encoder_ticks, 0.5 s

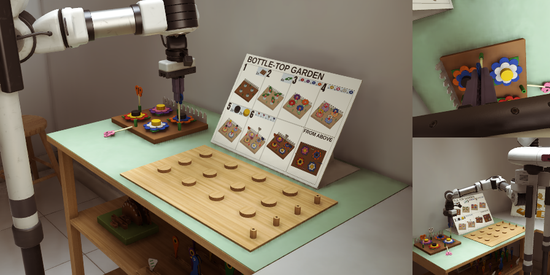R joints 41 96 -104 90 -85 76 -30, 800 22 134, 1 -1 -100, -98 22 -2, 3. Torso joints 678. Base. Camera -360 -993 601, 73 57 -37, 61 -79 0
2514,3142,867,3070,1084,2916,1710,3,678,0,0,2048

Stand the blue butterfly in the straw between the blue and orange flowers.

2513,3136,860,3067,1078,2909,1710,0,678,0,0,2048
